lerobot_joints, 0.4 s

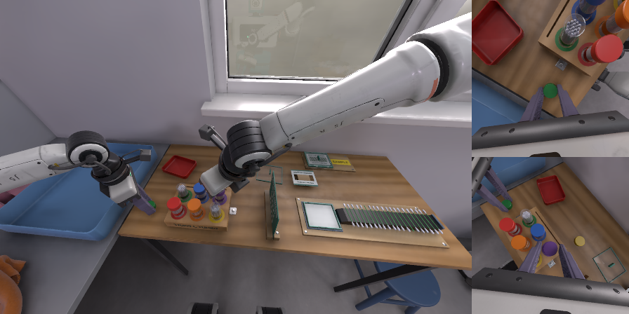R joints 119 8 -120 112 -95 43 63, 420 68 95, 30 29 -91, 70 -72 0, 45. L joints 69 70 -79 118 -100 80 -4, 396 302 15, 5 -7 -100, -78 -62 0, 36. Torso joints 276. Base. Camera 152 4 488, 72 3 -70, 5 -100 0
{"right_j1.pos": 119.3, "right_j2.pos": 7.7, "right_j3.pos": -119.7, "right_j4.pos": 112.0, "right_j5.pos": -95.0, "right_j6.pos": 43.4, "right_j7.pos": 63.0, "right_grip.pos": 35, "left_j1.pos": 69.3, "left_j2.pos": 70.4, "left_j3.pos": -79.3, "left_j4.pos": 118.0, "left_j5.pos": -99.7, "left_j6.pos": 80.4, "left_j7.pos": -4.2, "left_grip.pos": 28, "t1.pos": 275.6, "forward.pos": 0.0, "left.pos": 0.0, "turn_left.pos": 0.0}

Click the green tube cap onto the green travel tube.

{"right_j1.pos": 120.8, "right_j2.pos": 9.1, "right_j3.pos": -117.8, "right_j4.pos": 111.8, "right_j5.pos": -91.2, "right_j6.pos": 45.0, "right_j7.pos": 59.7, "right_grip.pos": 35, "left_j1.pos": 71.5, "left_j2.pos": 70.6, "left_j3.pos": -77.5, "left_j4.pos": 119.0, "left_j5.pos": -97.3, "left_j6.pos": 83.5, "left_j7.pos": -3.7, "left_grip.pos": 20, "t1.pos": 275.6, "forward.pos": 0.0, "left.pos": 0.0, "turn_left.pos": 0.0}
